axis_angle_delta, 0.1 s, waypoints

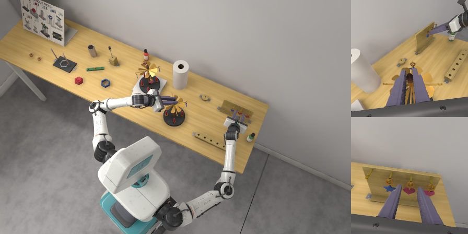R 801 -123 118, 81 24 -53, 28 -96 -1, 39. L 545 202 231, 74 -37 -57, -45 -89 -1, 16. Base. Camera -15 -285 1642, 31 27 -91, 68 -73 2

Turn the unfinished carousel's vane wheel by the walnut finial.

right position: 1.1 0.4 -0.7; rotation: -0.24 -0.95 0.23 0.2
left position: 0.1 0.0 0.0; rotation: -0.03 0.02 1.00 9.3; gripper: 0.9
base: 0.0 0.0 0.0
